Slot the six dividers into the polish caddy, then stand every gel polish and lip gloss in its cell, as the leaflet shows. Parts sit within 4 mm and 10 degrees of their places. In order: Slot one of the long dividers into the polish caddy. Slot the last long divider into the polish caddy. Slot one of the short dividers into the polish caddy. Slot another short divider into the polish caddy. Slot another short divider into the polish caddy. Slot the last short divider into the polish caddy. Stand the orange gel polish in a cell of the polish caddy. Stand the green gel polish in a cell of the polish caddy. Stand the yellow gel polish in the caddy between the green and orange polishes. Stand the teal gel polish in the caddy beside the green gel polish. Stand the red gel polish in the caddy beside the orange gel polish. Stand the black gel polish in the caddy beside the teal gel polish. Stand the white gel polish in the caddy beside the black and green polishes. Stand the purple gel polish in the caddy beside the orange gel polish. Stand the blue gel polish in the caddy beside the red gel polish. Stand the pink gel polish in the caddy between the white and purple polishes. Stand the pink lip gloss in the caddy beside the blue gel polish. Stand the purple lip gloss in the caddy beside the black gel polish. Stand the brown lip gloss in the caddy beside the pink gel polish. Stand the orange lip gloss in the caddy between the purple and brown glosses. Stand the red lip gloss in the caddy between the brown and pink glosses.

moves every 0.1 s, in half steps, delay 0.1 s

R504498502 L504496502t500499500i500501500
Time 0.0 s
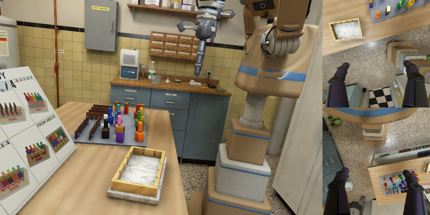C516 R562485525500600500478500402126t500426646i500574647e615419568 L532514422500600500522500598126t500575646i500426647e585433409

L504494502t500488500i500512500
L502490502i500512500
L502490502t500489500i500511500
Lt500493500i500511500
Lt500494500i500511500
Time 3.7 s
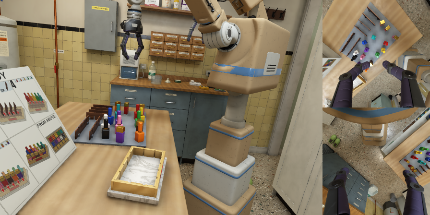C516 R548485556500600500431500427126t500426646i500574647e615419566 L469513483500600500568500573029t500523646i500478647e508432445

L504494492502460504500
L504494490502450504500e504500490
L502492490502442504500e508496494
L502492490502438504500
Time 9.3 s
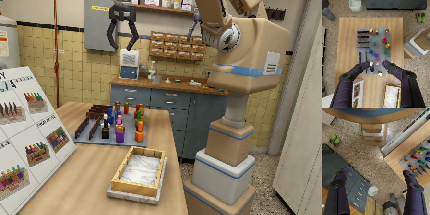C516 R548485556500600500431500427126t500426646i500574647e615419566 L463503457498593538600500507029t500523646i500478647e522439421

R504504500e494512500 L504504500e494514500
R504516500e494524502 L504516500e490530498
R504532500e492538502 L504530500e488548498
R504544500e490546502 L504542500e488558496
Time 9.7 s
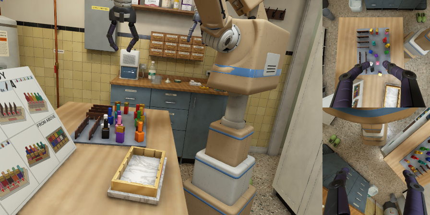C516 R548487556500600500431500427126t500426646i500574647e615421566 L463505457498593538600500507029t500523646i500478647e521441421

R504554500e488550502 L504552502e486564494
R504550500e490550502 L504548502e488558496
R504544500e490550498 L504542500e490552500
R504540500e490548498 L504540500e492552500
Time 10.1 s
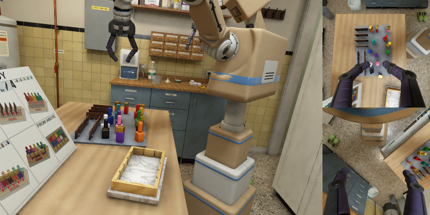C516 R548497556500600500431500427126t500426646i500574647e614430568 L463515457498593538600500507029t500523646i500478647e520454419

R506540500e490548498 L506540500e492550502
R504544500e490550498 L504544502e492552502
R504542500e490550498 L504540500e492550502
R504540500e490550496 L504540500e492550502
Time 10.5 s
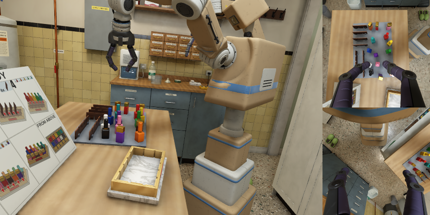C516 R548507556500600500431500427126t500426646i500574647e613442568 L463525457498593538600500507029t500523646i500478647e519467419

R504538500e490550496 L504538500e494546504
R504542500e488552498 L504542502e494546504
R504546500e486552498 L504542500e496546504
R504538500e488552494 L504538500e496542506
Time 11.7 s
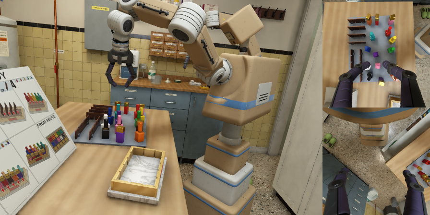C516 R548521556500600500431500427126t500426646i500574647e610457568 L463539457498593538600500507029t500523646i500478647e518480420

L472504494494500500500t500494500i500505500e480478534
L448524491492500500500t500499500i500502500e467472552
L432544487490500500500t500494498i500509497e449488559
L420562485488500500500t500498500i500503500
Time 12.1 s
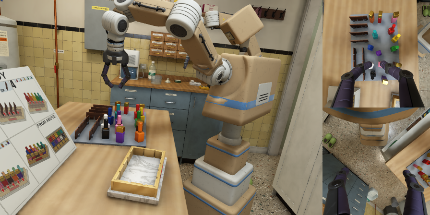C516 R548521556500600500431500427126t500426646i500574647e610457568 L456542455499594534600499506018t500517646i500483647e512476429

L416570483486500502500t500495498i500506498
L416576483486500502500t500501501i500499501
L422574485488500504500
L434570487490500504500
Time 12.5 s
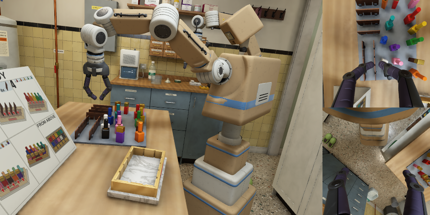C516 R548521556500600500431500427126t500426646i500574647e610457568 L439557452500597525600498506010t500514645i500487646e496484443

L450562491492498504500
L470550494
L486536496
L496518498
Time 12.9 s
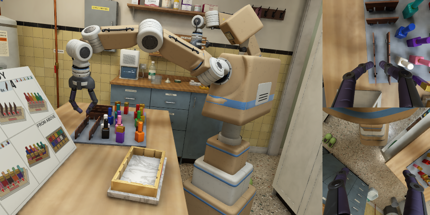C516 R548521556500600500431500427126t500426646i500574647e610457568 L429570450500598520600499506012t500515646i500486646e490492448

L502504500500500502500
hold
hold
L504496500
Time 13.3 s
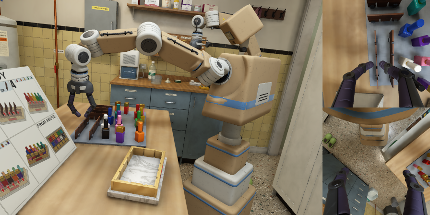C516 R548521556500600500431500427126t500426646i500574647e610457568 L428571450499598520600500506012t500515646i500486646e489493447

hold
L504504498
L506516498
L508526498
L508528498500498502500
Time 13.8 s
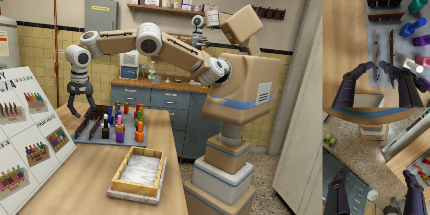C516 R548521556500600500431500427126t500426646i500574647e610457568 L428574449499598520600500506012t500515646i500486646e489495446

L506526500
L504520500
L506514500
hold
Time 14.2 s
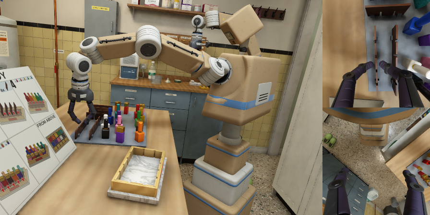C516 R548521556500600500431500427126t500426646i500574647e610457568 L429579449498598520600500507012t500515646i500486646e489497445

hold
hold
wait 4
L504494502
hold
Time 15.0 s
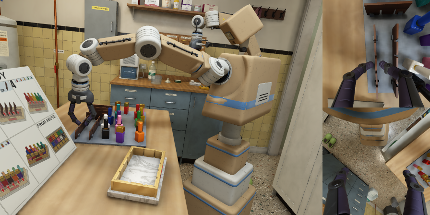C516 R548521556500600500431500427126t500426646i500574647e610457568 L429580449498598520600500507012t500515646i500486646e489497445

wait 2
L504498500t500494500i500504500
hold
L504500500t500494500i500504500
Lt500494500i500505500
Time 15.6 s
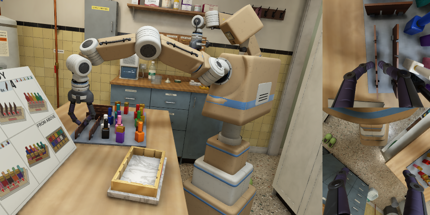C516 R548521556500600500431500427126t500426646i500574647e610457568 L429580449498598520600500507006t500511646i500488646e489497445

Lt500495500
L506492500t500496498i500506498
L506478500t500487493i500520490
L506458500t500479487i500532480
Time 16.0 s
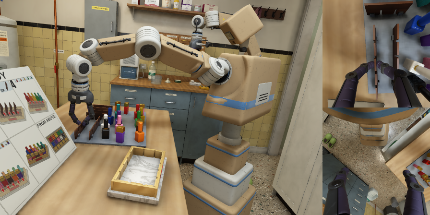C516 R548521556500600500431500427126t500426646i500574647e610457568 L429580449498598520600500507000t500507647i500490647e489496445

L512434494t500476485i500534476
L524420482500502500500i500535477
L543422461500504500500
L563434441498504500500
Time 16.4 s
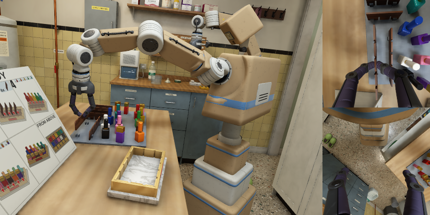C516 R548521556500600500431500427126t500426646i500574647e610457568 L431567447498598521600501506000t500506645i500492646e494488443

L579454429498506500500
R504498500 L585468423498506500500
L587480421498506500500e563478437
L587486421498506500500
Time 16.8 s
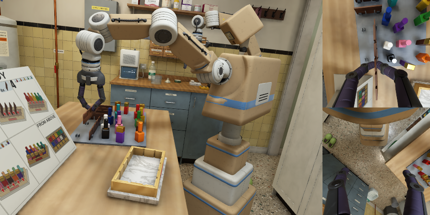C516 R548521556500600500431500427126t500426646i500574647e610457568 L446559432497598520600503503000t500506645i500492646e507482428

L587490423498506498500
L587494421498506498500
L587498419496506500500
L587500419496508500500
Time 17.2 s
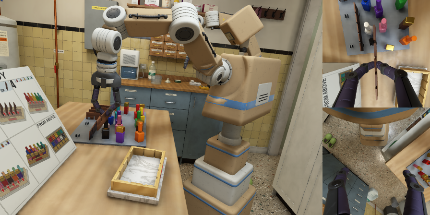C516 R548521556500600500431500427126t500426646i500574647e610458568 L463557417497598520600503499000t500506645i500492646e522480418

L589502419498508500500
L585504423498506500500
L583508421498506500500
L581512423498506500500
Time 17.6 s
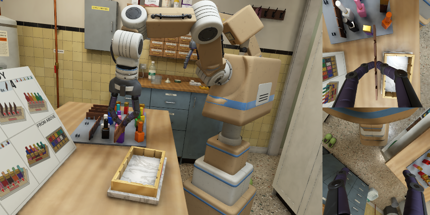C516 R548521556500600500431500427126t500426646i500574647e610458568 L480559400496598519600505494000t500506645i500492646e534479413

L579516425498506500500
L575520431496506500500
L563524441
L547528457498502500500
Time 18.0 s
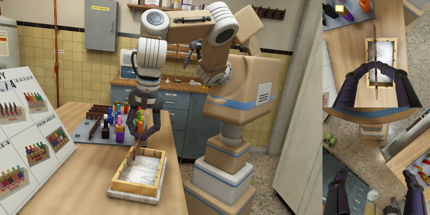C516 R548521556500600500431500427126t500426646i500574647e610458568 L496563386497598518599505489000t500506645i500492646e542481410

L528530476
L512526492498502500500
L504516500
L502504502
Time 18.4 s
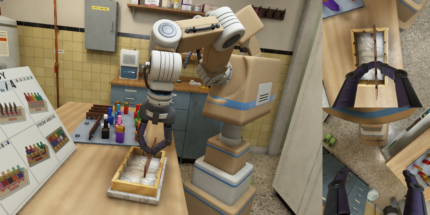C516 R548521556500600500431500427126t500426646i500574647e610458568 L500569381497598517599505488000t500506645i500492646e543484408

hold
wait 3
L502498500
hold
hold
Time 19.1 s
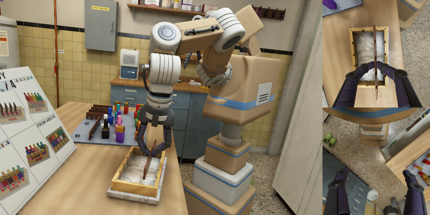C516 R548521556500600500431500427126t500426646i500574647e610458568 L500570381497599517599505488000t500506645i500492646e543484408

hold
L502498502
L504498502e498498502
L504502502e500498502
L504506502
L504508502
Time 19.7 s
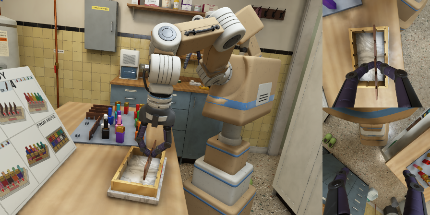C516 R548521556500600500431500427126t500426646i500574647e610457568 L500570381497599517599505488000t500506645i500492646e543483408

L502508502
L502506504500500502500
L504504508
L504502506
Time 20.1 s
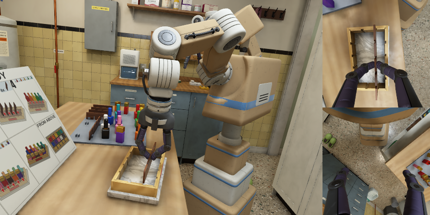C516 R548521556500600500431500427126t500426646i500574647e610458568 L500573382496598517599506488000t500506645i500492646e544484407

L504504504
L502508504502500500500
L502510502504500500500
L502510502
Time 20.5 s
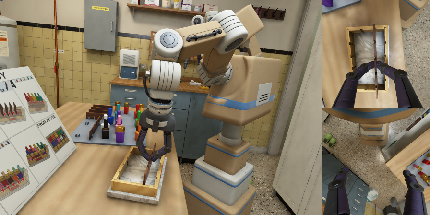C516 R548521556500600500431500427126t500426646i500574647e610457568 L501574381496598517599506489000t500506645i500492646e544486406

L502510502504500500500
L502510504
L502510504504500498500
L502512504t500478487i500535476
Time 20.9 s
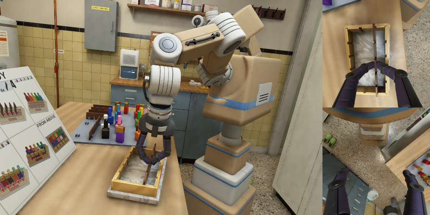C516 R548521556500600500431500427126t500426646i500574647e610457568 L501576381496598519599506489000t500505645i500492646e543487406

L502498502500500500500
L500496504
hold
hold
